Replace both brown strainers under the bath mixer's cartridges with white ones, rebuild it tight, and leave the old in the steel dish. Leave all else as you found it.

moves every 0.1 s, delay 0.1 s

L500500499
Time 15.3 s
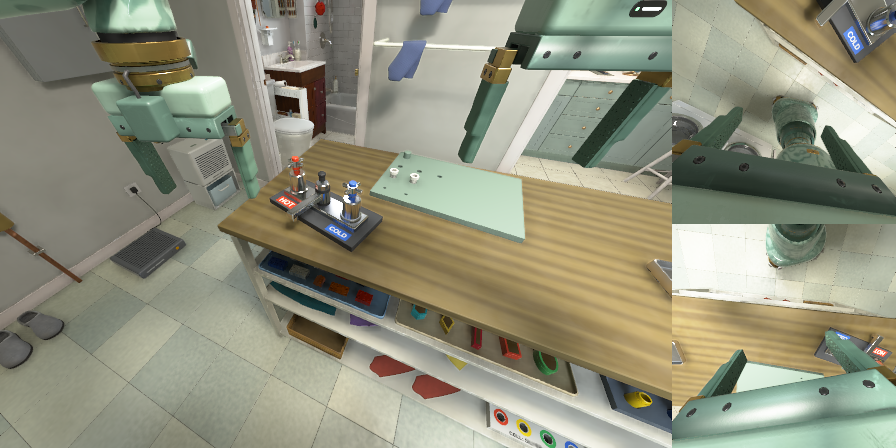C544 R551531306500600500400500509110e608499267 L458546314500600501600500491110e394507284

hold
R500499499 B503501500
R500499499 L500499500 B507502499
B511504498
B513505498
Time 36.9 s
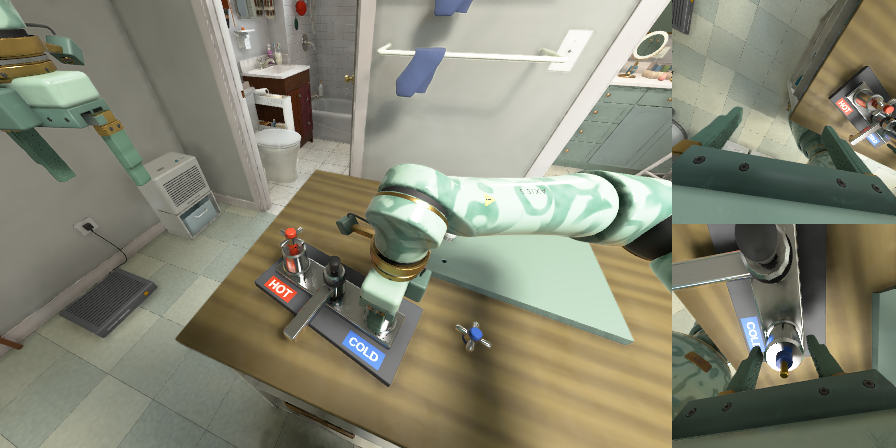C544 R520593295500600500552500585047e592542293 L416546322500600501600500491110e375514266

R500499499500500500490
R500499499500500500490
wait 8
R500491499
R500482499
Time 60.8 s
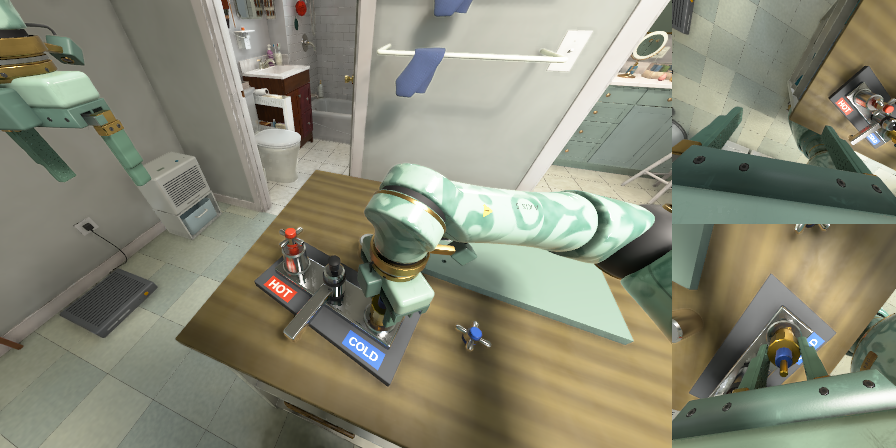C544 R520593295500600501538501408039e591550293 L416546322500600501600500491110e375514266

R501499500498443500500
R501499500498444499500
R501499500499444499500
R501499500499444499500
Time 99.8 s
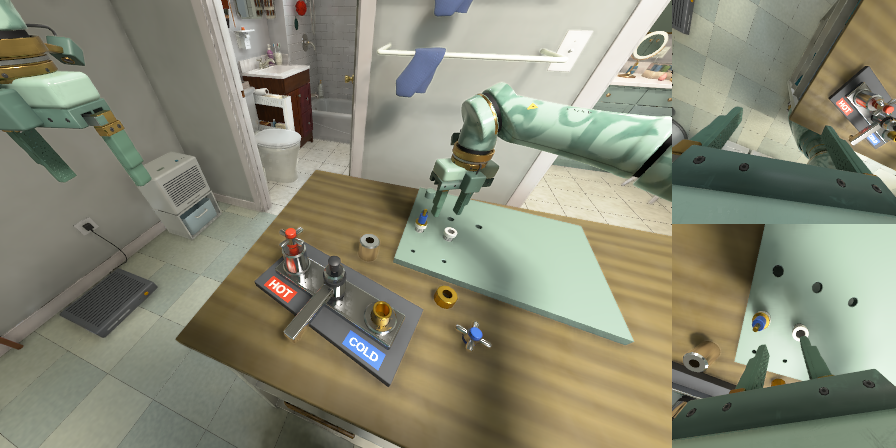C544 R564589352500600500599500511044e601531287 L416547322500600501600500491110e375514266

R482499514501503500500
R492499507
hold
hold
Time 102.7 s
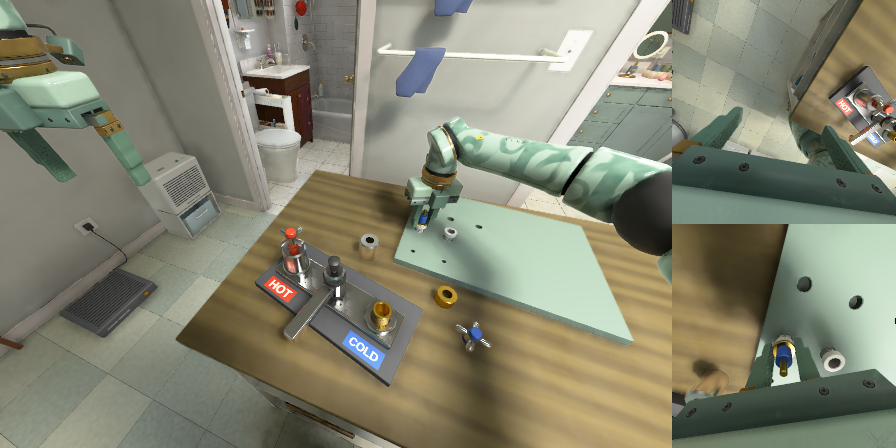C544 R556604357500600500600500507028e591540294 L416547322500600501600500491110e375514266

R497476494500497500500
R493479487500493500500
R487481476500489500500
R481482465500485500500
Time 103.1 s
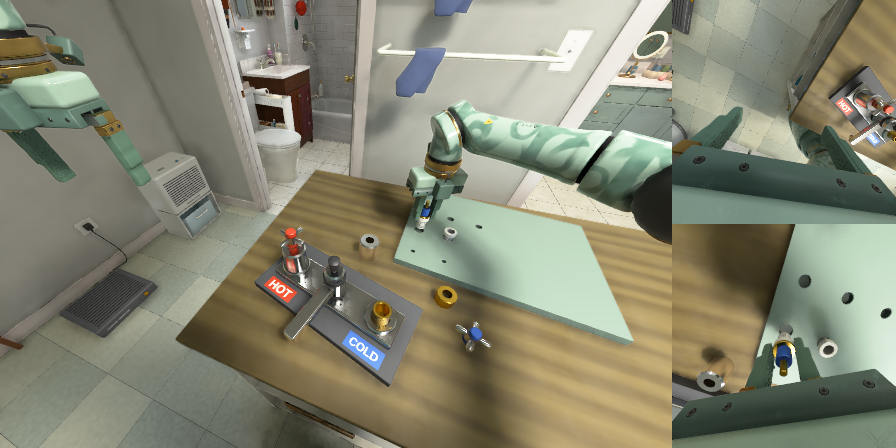C544 R555596355500600500599500512028e593535293 L416547322500600501600500491110e375514266

R476485457499483500500
R473486452499483500500
R472488450499483500500
R472490450499482500500
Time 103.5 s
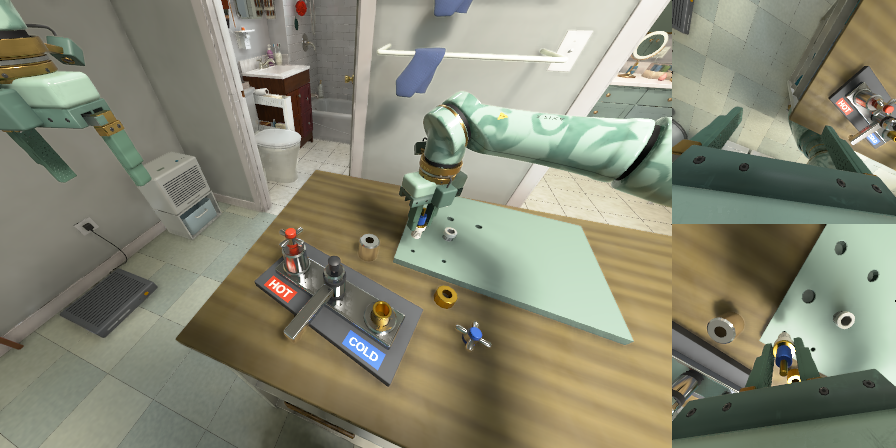C544 R545589339500600501594499535028e599530289 L416547322500600501600500491110e375514266

R472492451498482500500
R471493451498483500500
R471495450499483500500
R472497451499483500500
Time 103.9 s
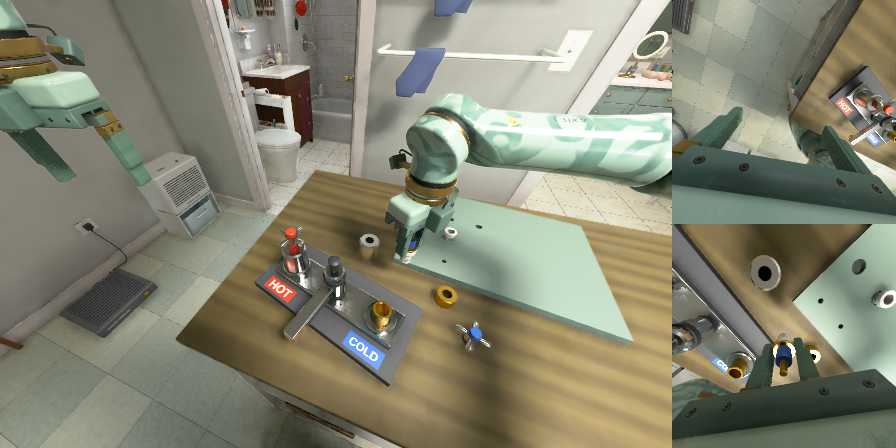C544 R533585318500600501582499557028e599527288 L416547322500600501600500491110e375514266

R475498455499482500500
R477499461499483500500
R483500471499487500500
R490500481499491500500
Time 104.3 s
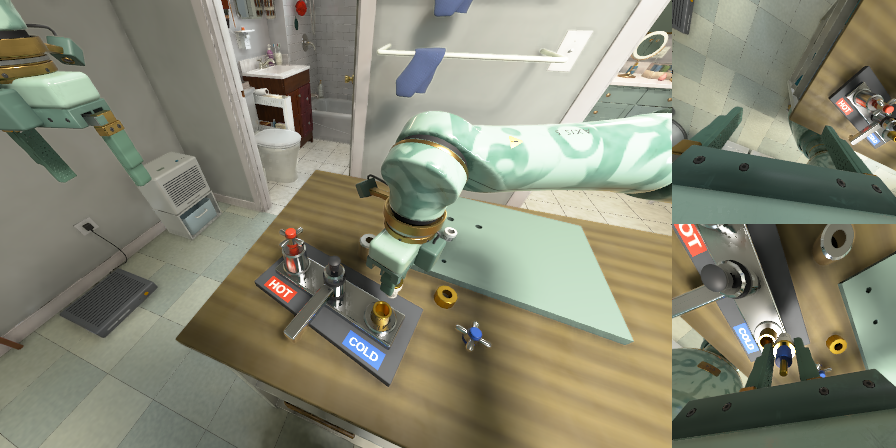C544 R523584300501600501565499576028e594525290 L416547322500600501600500491110e375514266

R495500491
R498500497500498501500
hold
hold
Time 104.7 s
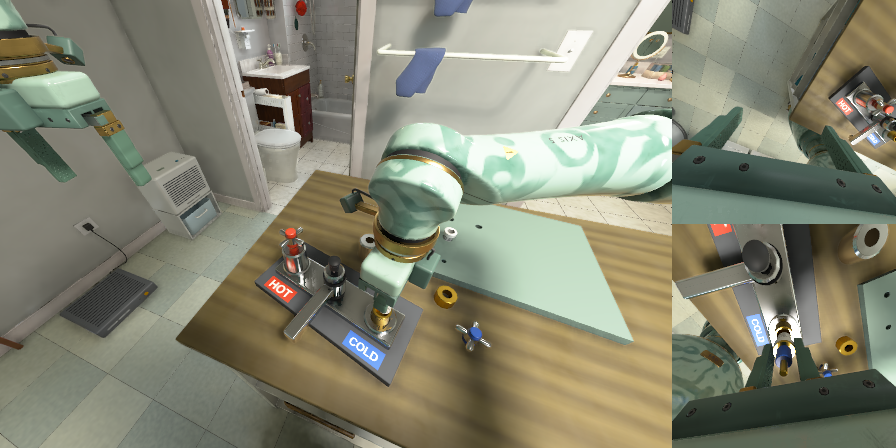C544 R520584295500600500558500581028e592526291 L416547322500600501600500491110e375514266

R500500500
R500503500
R500505500500497500500
R500505499500490500500
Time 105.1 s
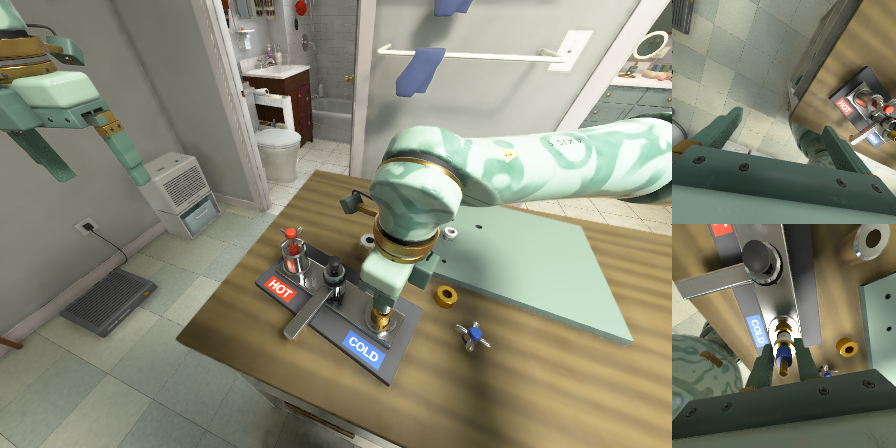C544 R520585295500600500558500582028e592526291 L416547322500600501600500491110e375514266

R500505499500485500500
R500505499500484500500
R500506500499484500500
R501506500499483500500
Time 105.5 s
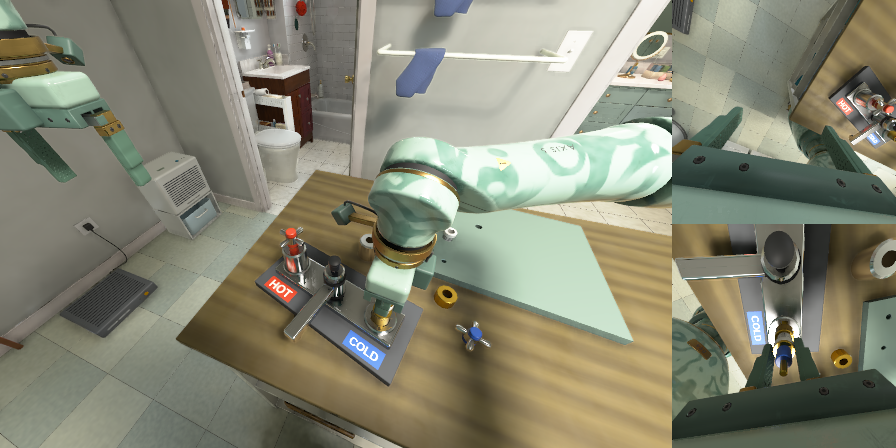C544 R520588295500600500540500592028e592526292 L416547322500600501600500491110e375514266

R501506500500483500500
R501506500501484500500
R500505500500484500500
R500505500500484500500
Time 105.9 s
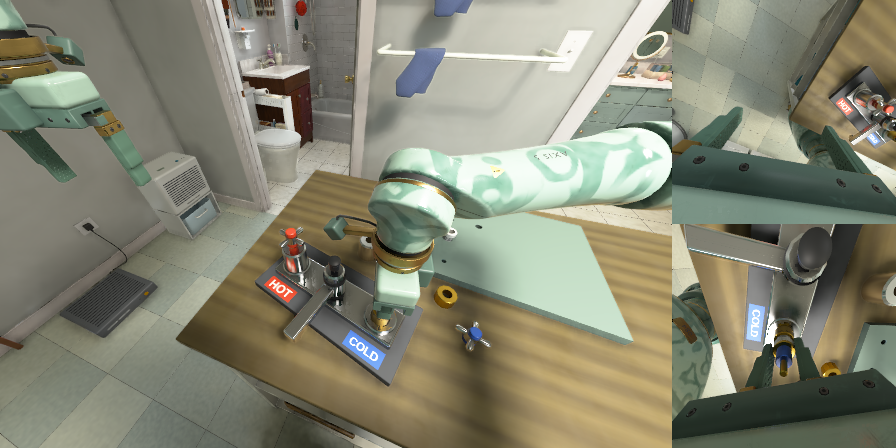C544 R520590295500600500516500599028e592526292 L416547322500600501600500491110e375514266

R501506500500484500500
R501506500500483500500
R500506500500483500500
R500506500500484500500
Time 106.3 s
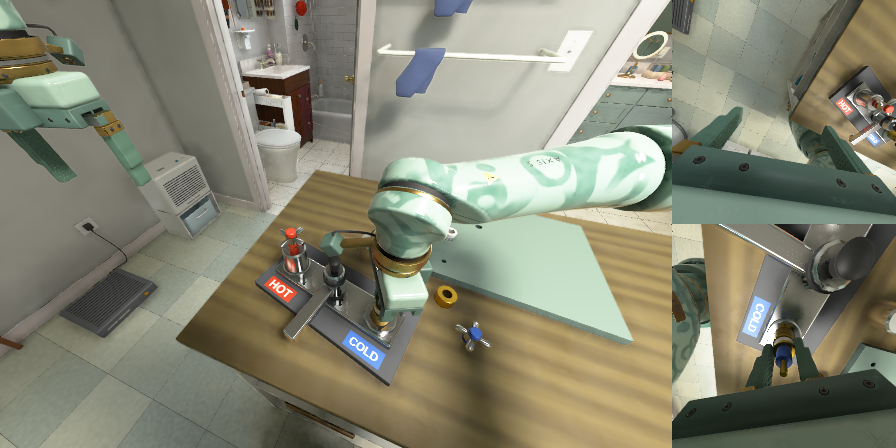C544 R520592295500600500491500600028e592527292 L416547322500600501600500491110e375514266

R501506500500484500500
R501506500500484500500
R501509500500483500500
R500500500500503500500
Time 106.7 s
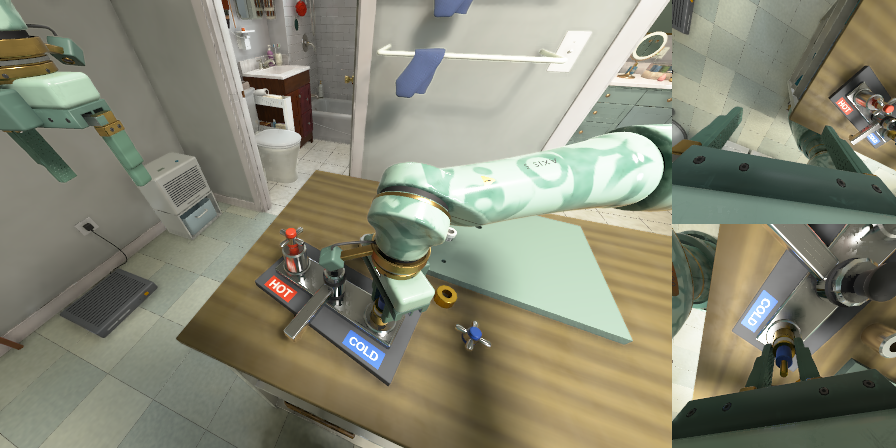C543 R520593295500600500468500595029e592526292 L416547322500600501600500491110e375514267

hold
hold
hold
hold
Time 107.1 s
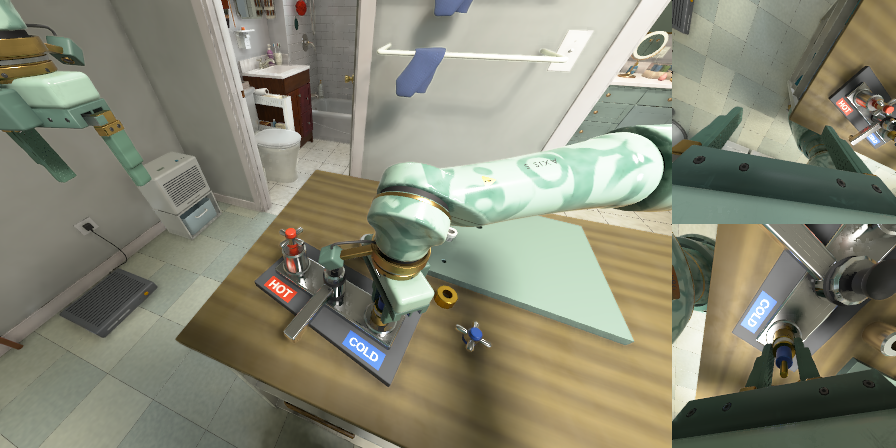C544 R519593295499600500473500596028e591526292 L416546322500600501600500491110e375514266

hold
R501499500500500500516
hold
R500499500
hold
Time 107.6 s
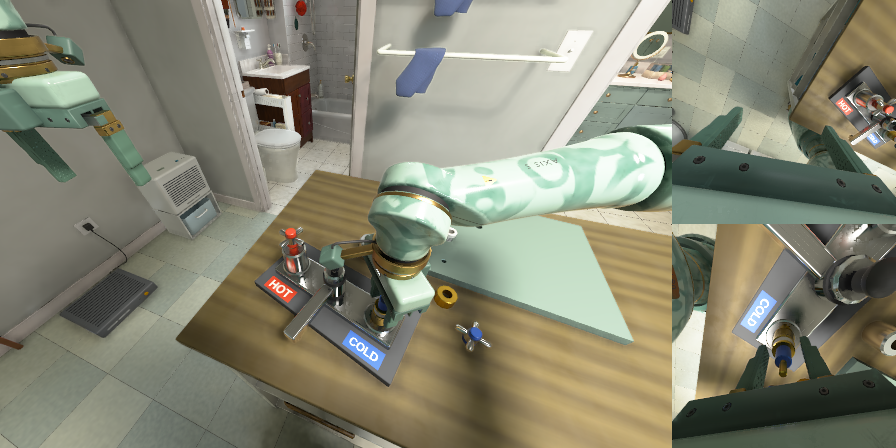C544 R520593295499600500473500596044e592526291 L416546322500600501600500491110e375514266

R500498499
R500492499
R500484500
R500478500
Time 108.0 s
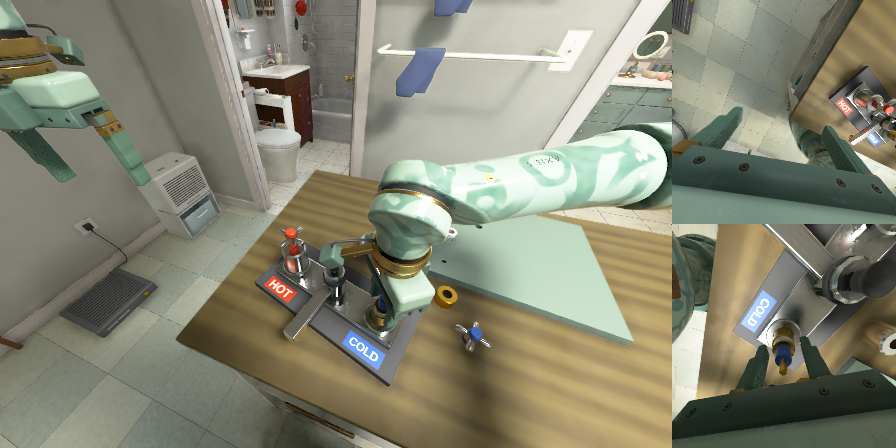C544 R520592295499600500473500596044e592525291 L416547322500600501600500491110e375514266

R500475499
R500474499
R501475500
R503479501500497500500
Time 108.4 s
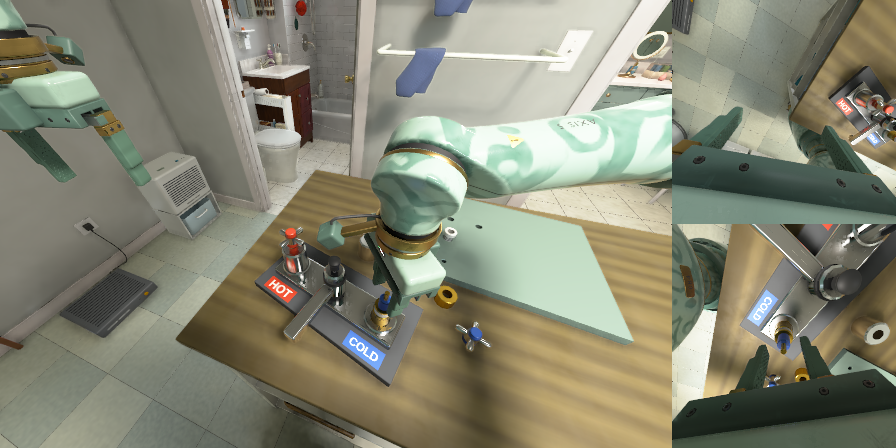C544 R520582295499600500474500596044e592519289 L416547322500600501600500491110e375514266

R507484502500493500512
R514489505500487500500
R521494507500483500500
R526499509500481500500
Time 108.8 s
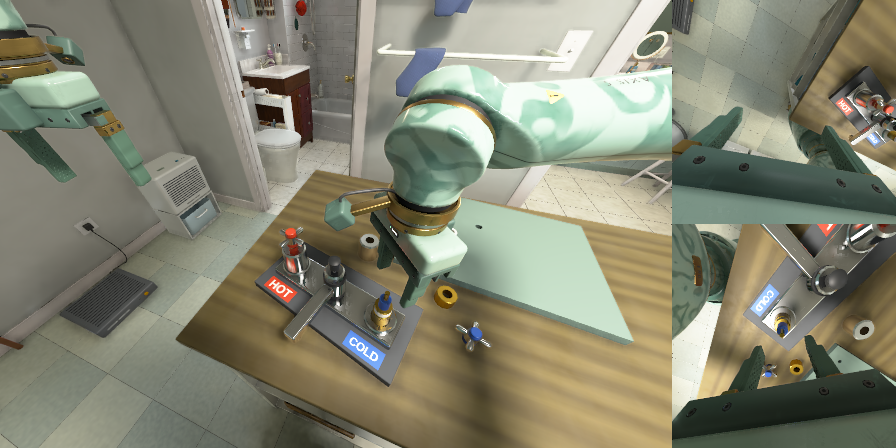C544 R523575296499600500464500593056e595515286 L416547322500600501600500491110e375514266

R528503510500481500500
R529509511499481500500
R529515511500481500500
R529522510500481500500
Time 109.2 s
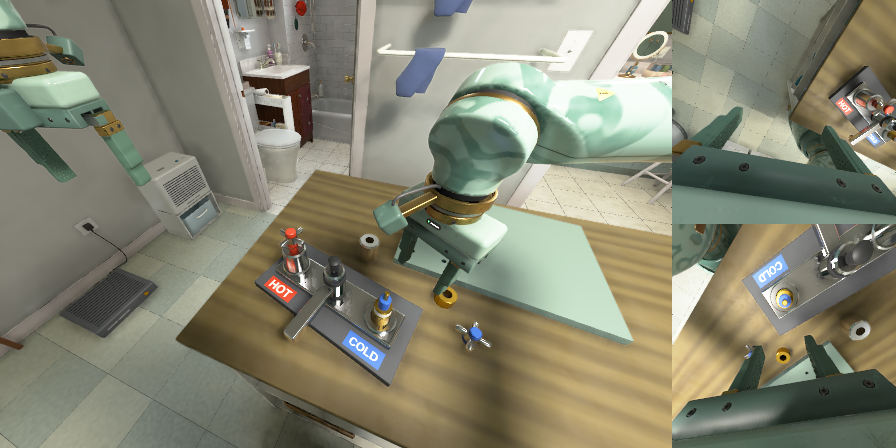C544 R534576301499600500439500579056e605516281 L416547322500600501600500491110e375514266

R529528510500481500500
R529532511500481500500
R528533510500481499500
R526533509501481499500
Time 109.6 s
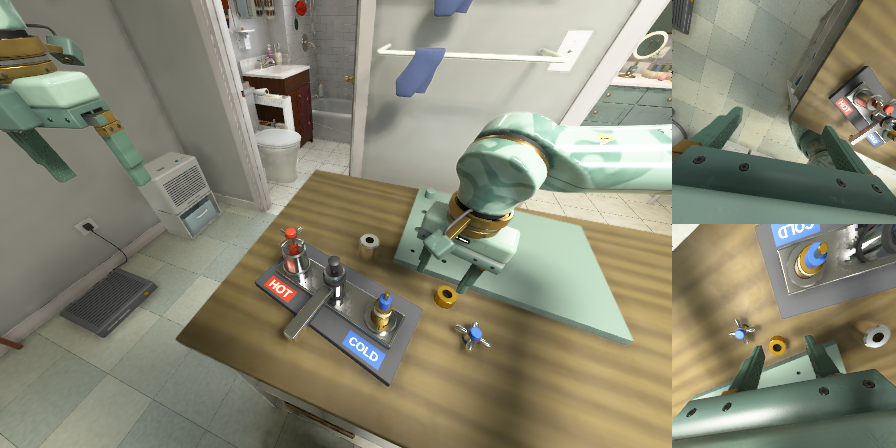C544 R547588306499600499420500559056e613522276 L416546322500600501600500491110e375514266

R522532508501482500500
R516527506500486500500
R510520503500490500500
R504511501
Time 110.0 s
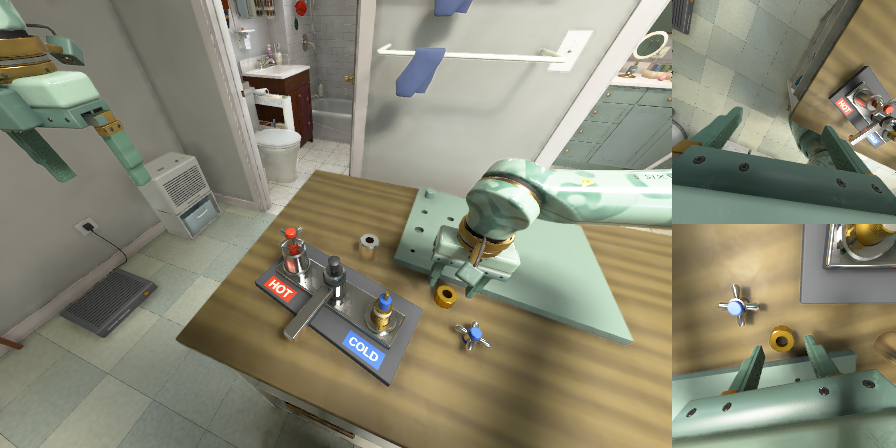C544 R556601309500600499407500537056e617528273 L416546322500600501600500491110e375514266

hold
hold
R500500500
R500503500
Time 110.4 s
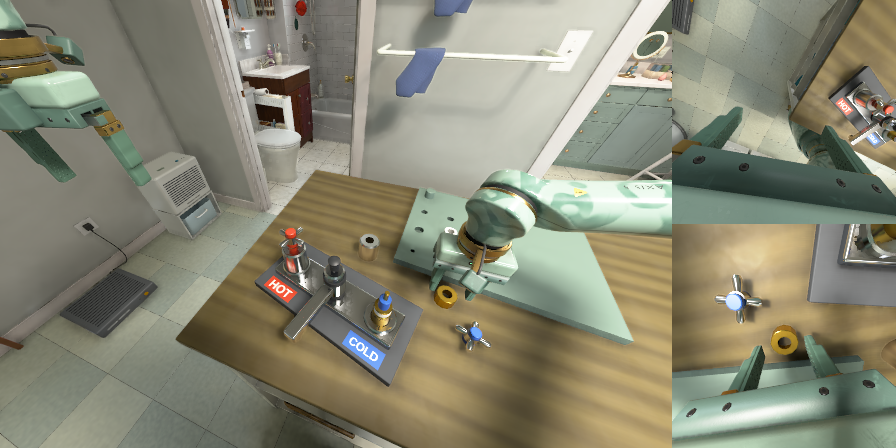C544 R557604309500600500406500533056e618530273 L416546322500600501600500491110e375514266

R500507500
R500513500
R500517500
R500513499
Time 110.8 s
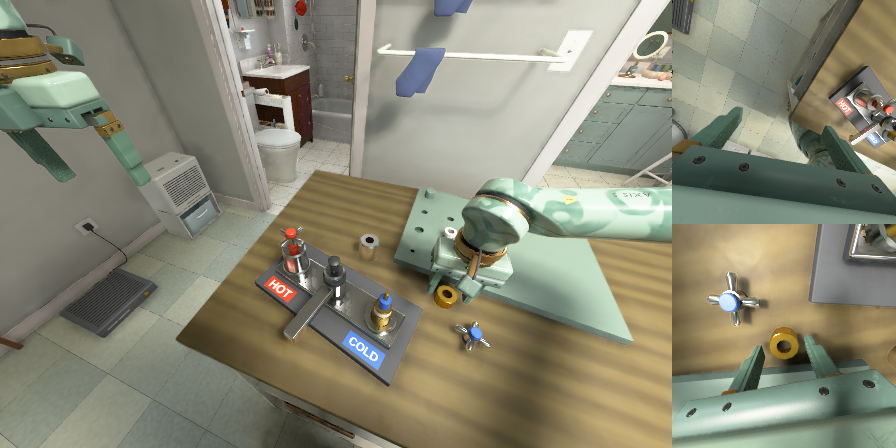C544 R558608310500600500406500534056e618531274 L416547322500600501600500491110e375514266

R499507499
hold
R500500500
R500499500501500500460
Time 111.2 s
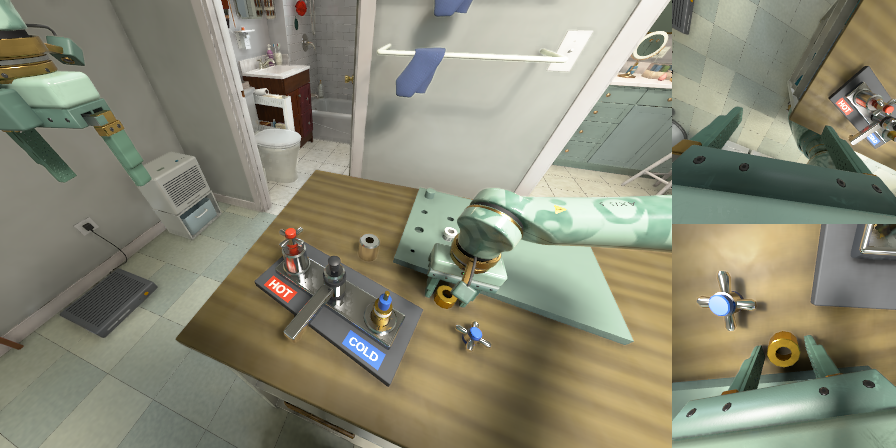C544 R557611309500600500406500534056e617534275 L416546322500600501600500491110e375514266

R500499500501500500460
R500499499500500500460
R500499499500500500490
R500499500500500500490
R500499500500500500490
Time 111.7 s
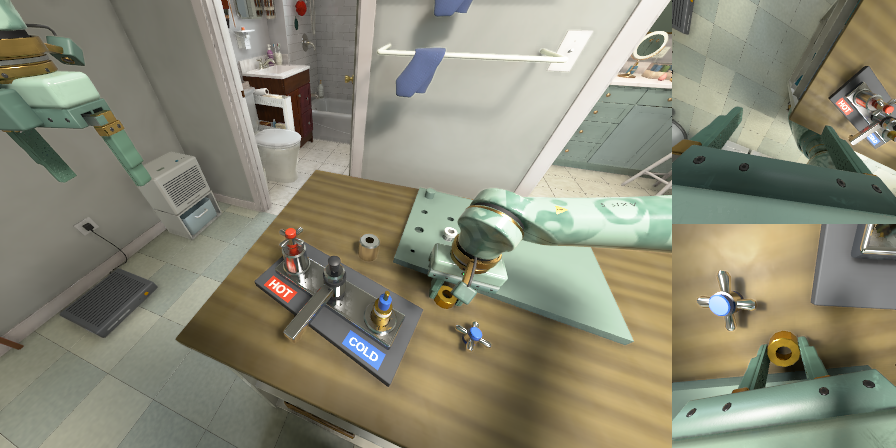C544 R557611309500600500406500534040e617534275 L416547322500600501600500491110e375514266

hold
hold
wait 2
R500491499
R500481499500499500500
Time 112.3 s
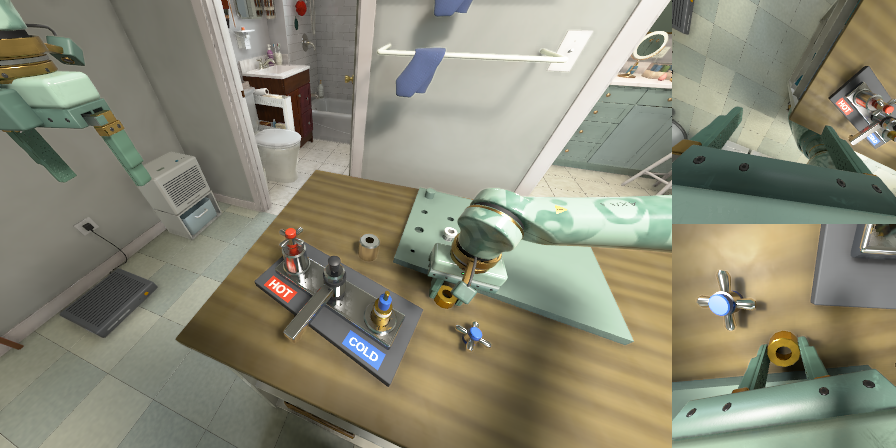C544 R557611309500600500406500534040e617534275 L416547322500600501600500491110e375514266

R496473498500497500500
R491468496500494500500
R483464493500489500500
R476462490500485500500
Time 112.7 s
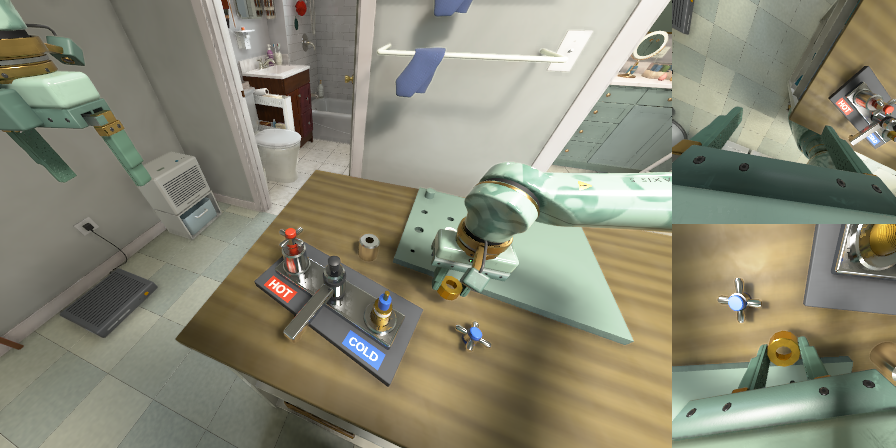C544 R555599308500600501404500527040e617528274 L416547322500600501600500491110e375514266

R471462488499483500500
R467463487499482500500
R465466487500482500500
R465470486500483500500
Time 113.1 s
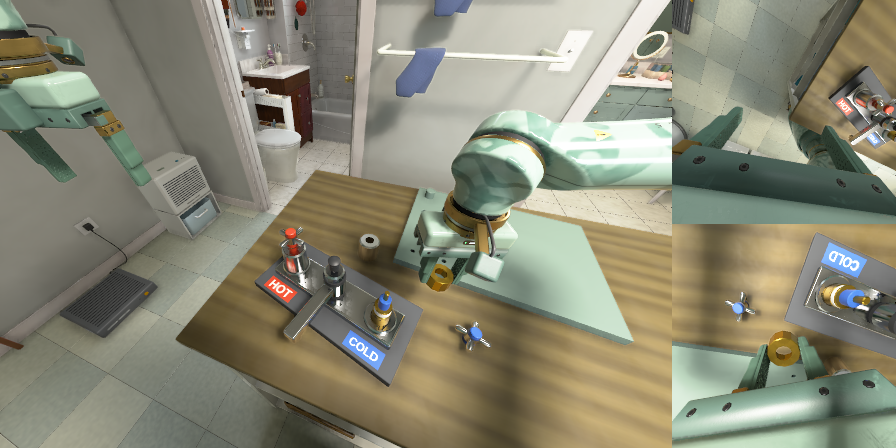C544 R542583304500600500400500502040e610519277 L416547322500600501600500491110e375514266

R466478486500483500500
R466485487500483500500
R469492488500483500500
R473498489499483501500
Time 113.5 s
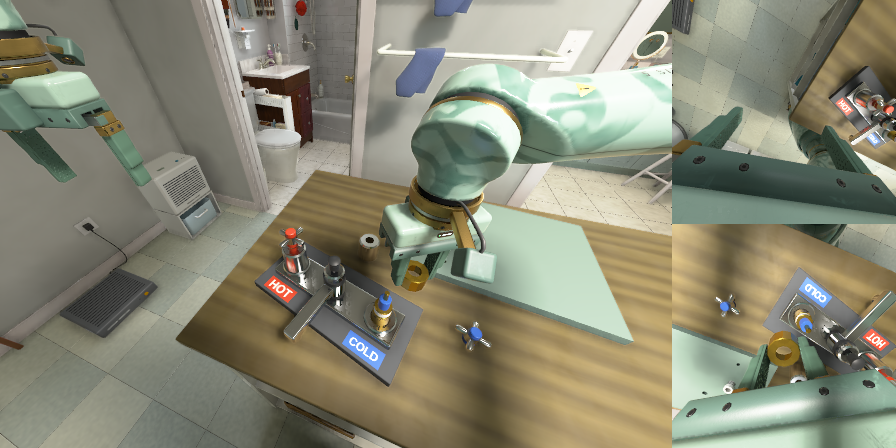C544 R527575298501600501403501477040e599512282 L416547322500600501600500491110e375514266

R480505492500483501500e483498508
R488510496500483500500
R495516498500483500500
R499520499500484500500
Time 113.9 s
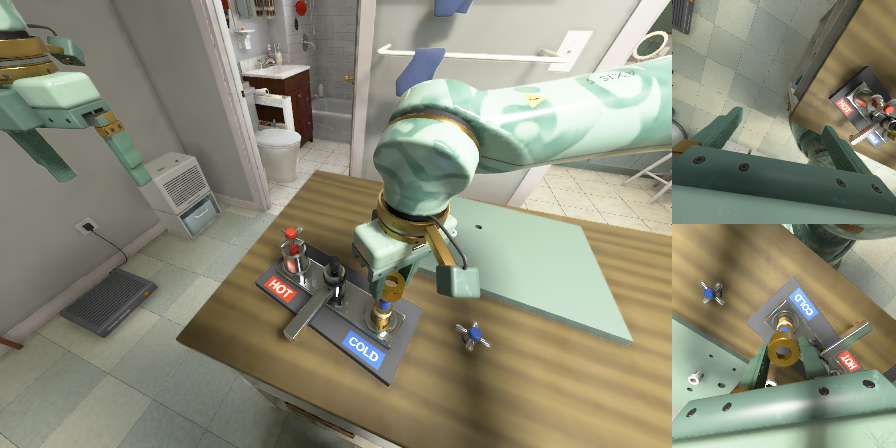C544 R520578295500600500412501453040e591511286 L416547322500600501600500491110e375514266

R501520499500487500500
R501517499500491500500
R500510499
R500503499500499500500
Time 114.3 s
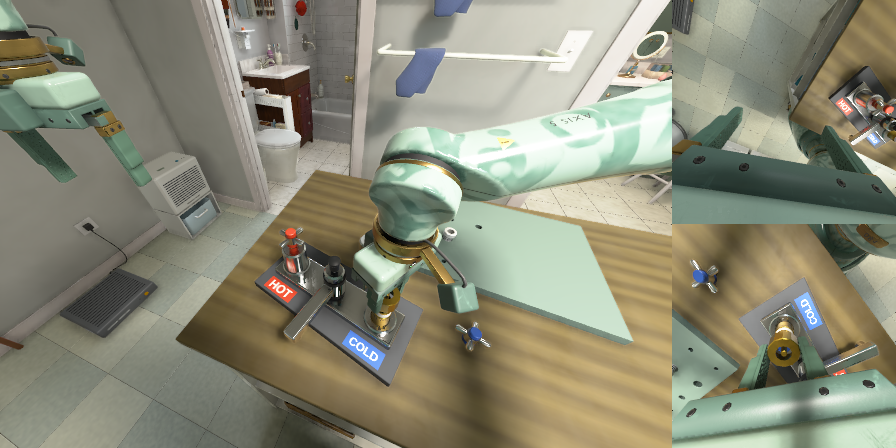C544 R520586295500600500421500439040e590515288 L416547322500600501600500491110e375514266

R500500500
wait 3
R500500499
R500502499
R500504498
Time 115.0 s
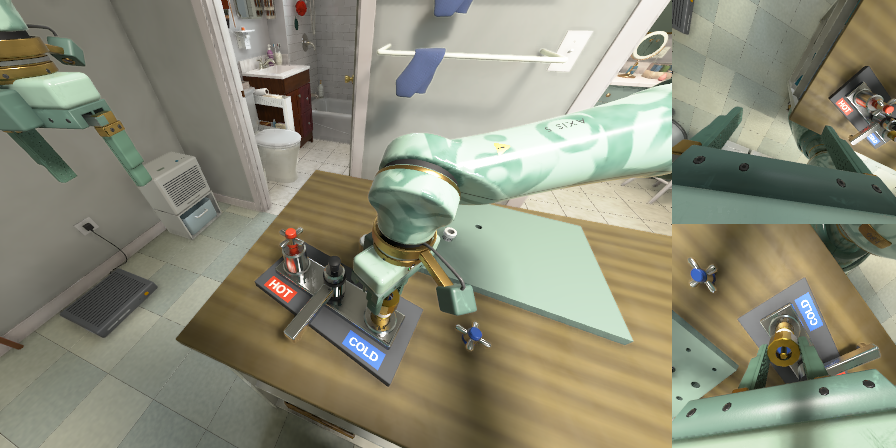C544 R520587295500600500421500439040e590515289 L416547322500600501600500491110e375514266

R501505499
R501505499
R500504499
R500504499
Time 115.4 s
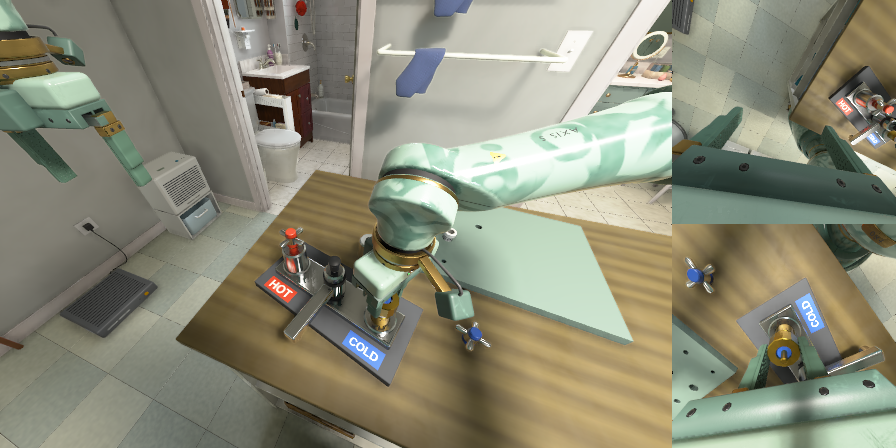C544 R520589295500600500421500439040e590517289 L416547322500600501600500491110e375514266

R500505500
R500505500
R500504500
R500504499
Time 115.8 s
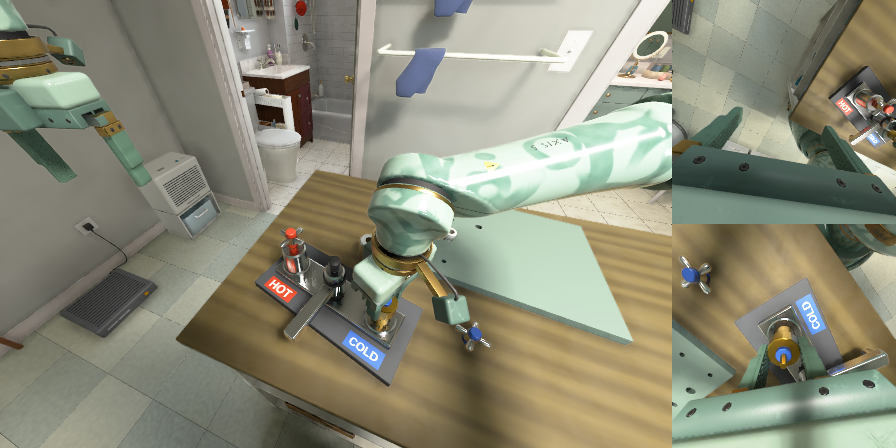C544 R520591295500600500421500439040e590518290 L416547322500600501600500491110e375514266

R500505499
R500504499
hold
hold
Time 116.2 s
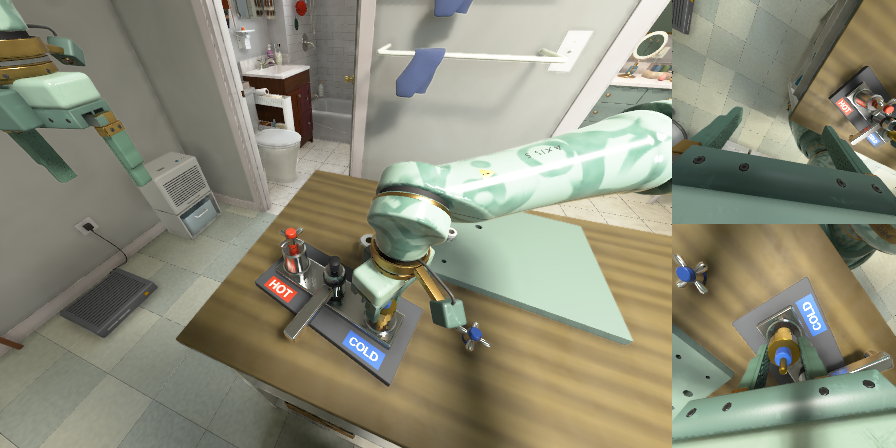C544 R520593295500600500421500439040e590519290 L416547322500600501600500491110e375514266

R500501499500523500500
R500501499500545500500
R500501499500555500500
R500501499501556500500
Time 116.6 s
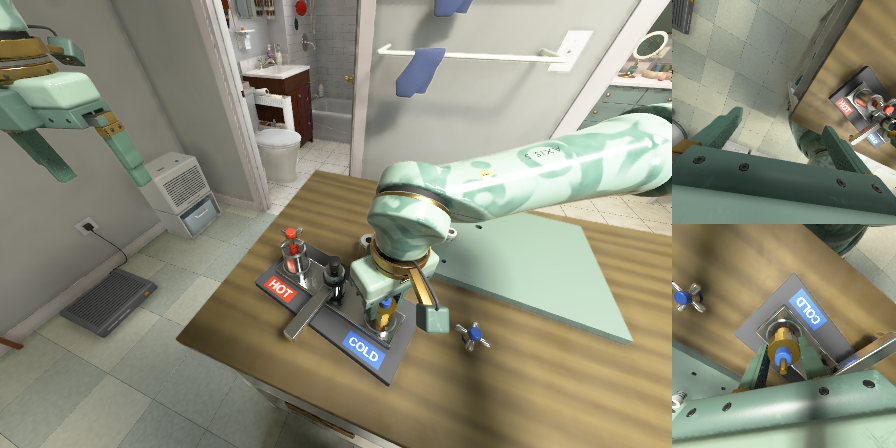C544 R519593295500600500406500466040e590520291 L416547322500600501600500491110e375514266

R500501499501557500500
R500501499500557500500
R500501499500557500500
R500501499501557500500
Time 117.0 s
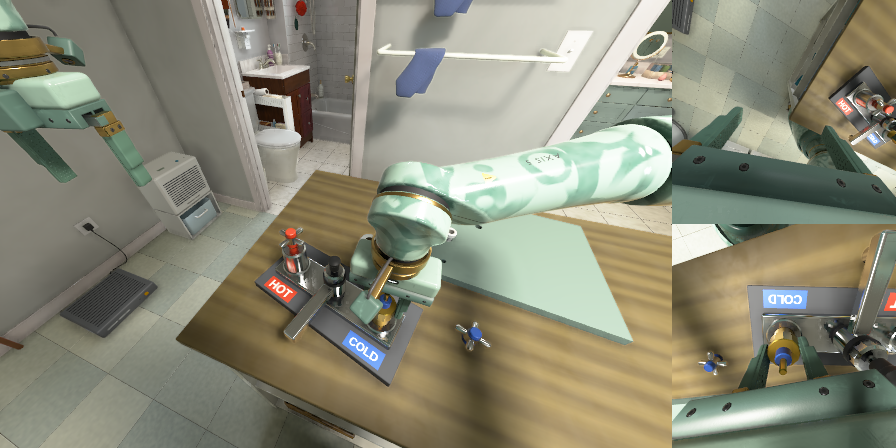C544 R520593295500600500411500546040e591524291 L416547322500600501600500491110e375514266

R499501499501557500500
R499501499501556500500
R499500499501556500500
R499500500501557500500e502516502
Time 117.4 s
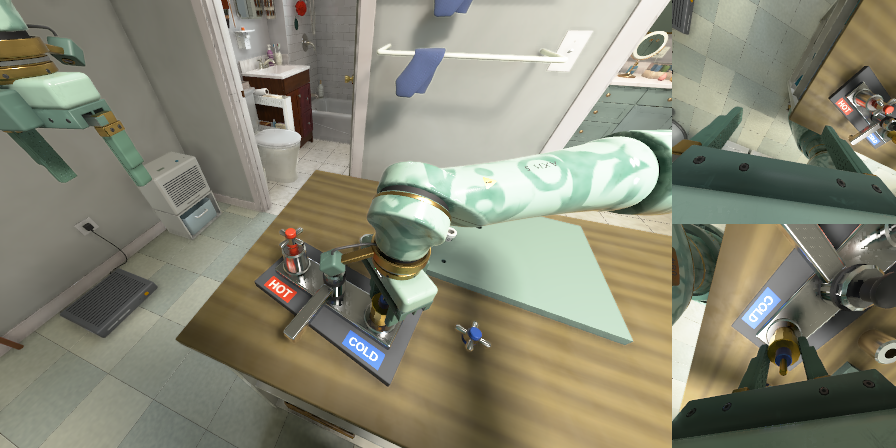C544 R520593295500600500473500596040e592528292 L416547322500600501600500491110e375514266

R499500500501557500500
R499500500501557500500
R499500500501557500500
R499500500501556499500
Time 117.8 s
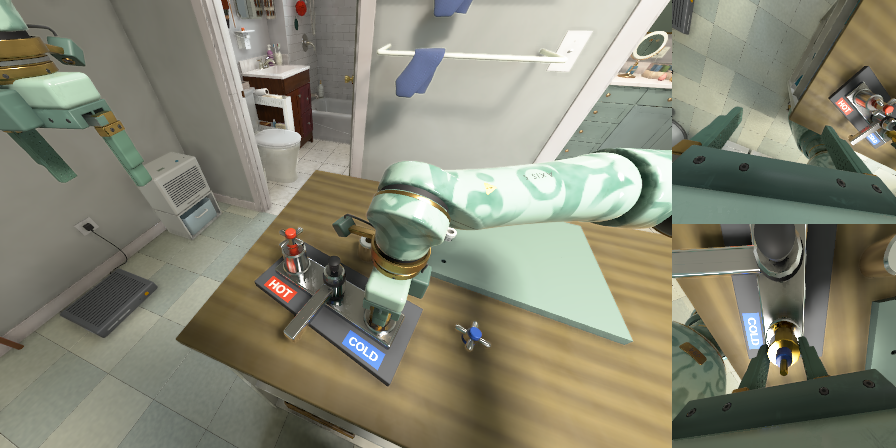C544 R520593295500600499552501585040e592535293 L416547322500600501600500491110e375514266

R499500500501556499500
R499500500502557499500
R499500500502557499500e498518502
R499500500501557499500
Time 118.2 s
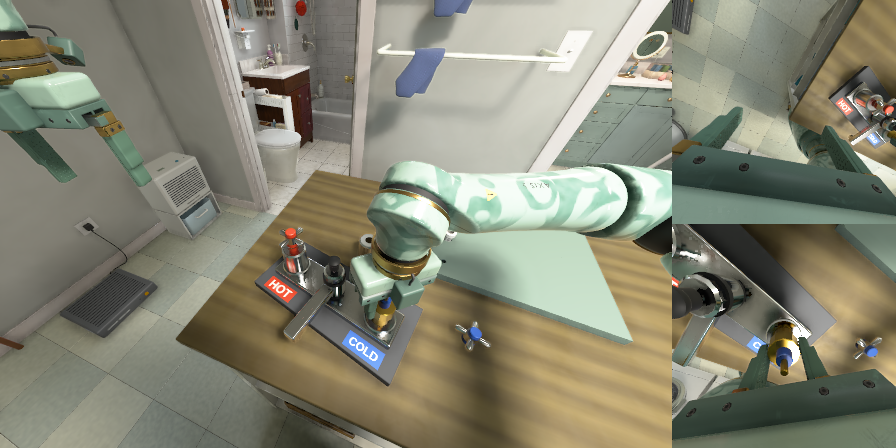C544 R520593295499600500598501520040e593540293 L416547322500600501600500491110e375514266

R499500500500557500500
R499500500500557500500
R499500500500556499500
R499500500501556499500
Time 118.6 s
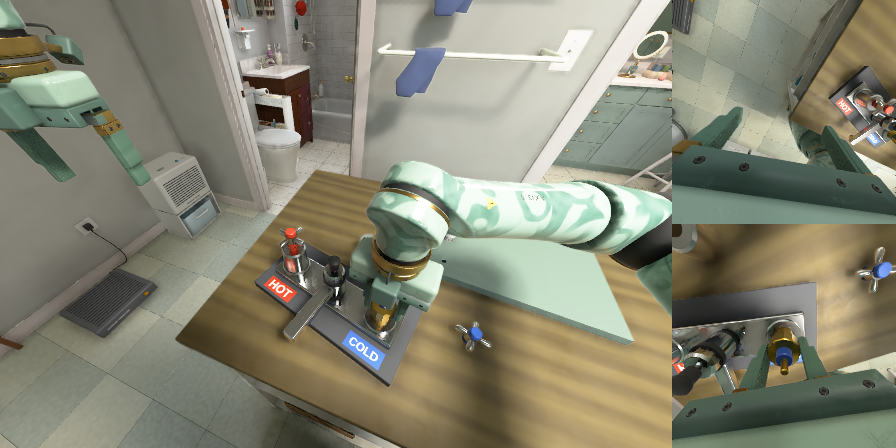C544 R520593295499600500581500442040e592547293 L416546322500600501600500491110e375514266

R499500500501557500500
R499500500501553500510
R499500500501534500500
hold
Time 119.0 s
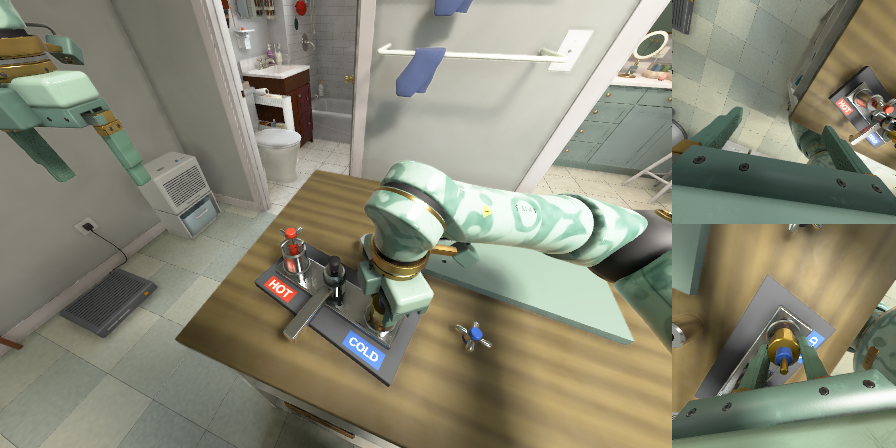C544 R520593295500600500515500401048e590554293 L416546322500600501600500491110e375514266

R500500499500502501500
R500500499500496501500
R500500500500478500500
R500499500500458500500
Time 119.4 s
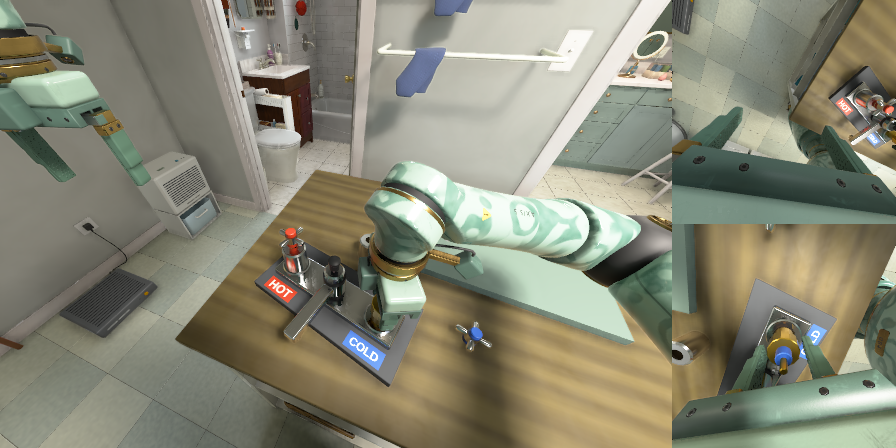C544 R519593295500600500505500400050e590555293 L416546322500600501600500491110e375514266

R501499499499448500500
R501500499499446500500
R500500500499445500500
R500499500500445500500
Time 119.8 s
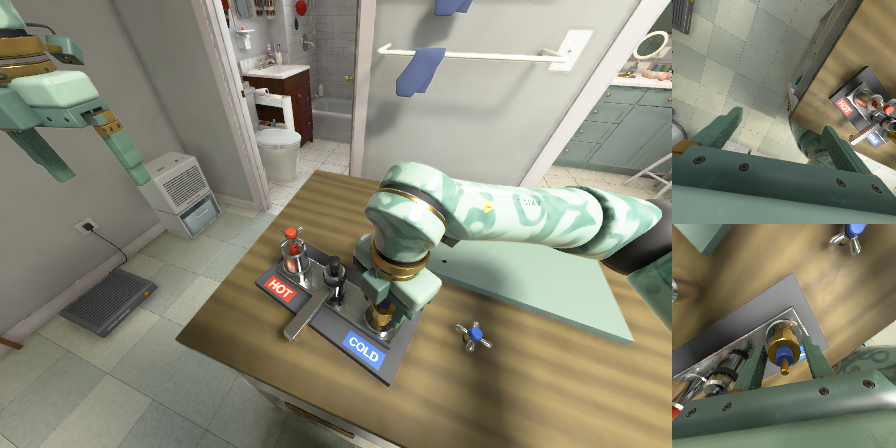C544 R520593295500600500567500426050e591548293 L416546322500600501600500491110e375514266

R500499500500446500500
R500499499499446501500
R500499499499446501500
R501499500500446500500
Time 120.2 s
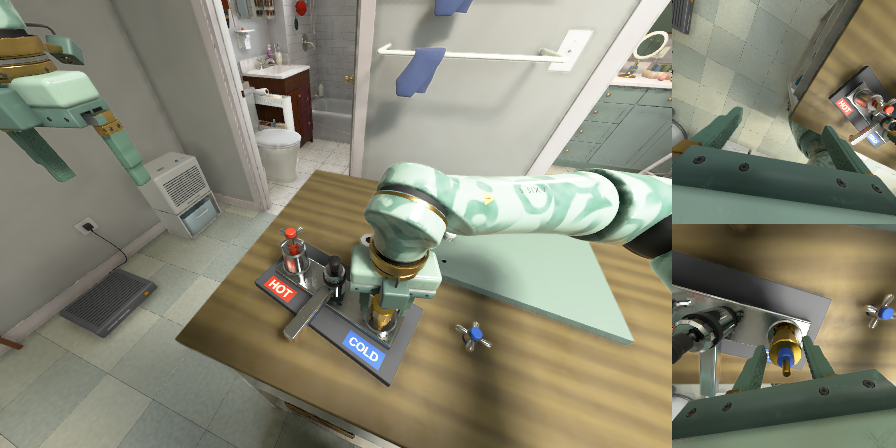C544 R519593295500600500600500497050e592541293 L416546322500600501600500491110e375514266

R501499500500446500500
R500499500499446500500
R500499500499446500500
R500499499499446500500
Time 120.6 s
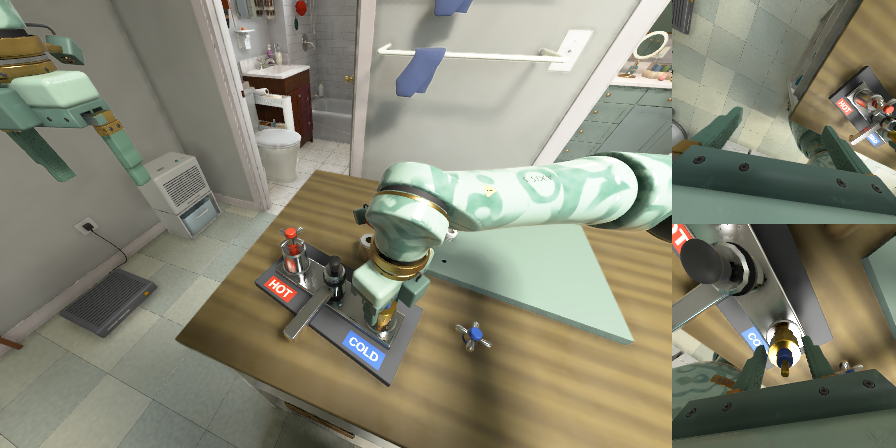C544 R520593295500600500572500570050e592534293 L416546322500600501600500491110e375514266

R500499499499446501500
R500499500500446501500
R501500500500446501500
R500500499499446500500
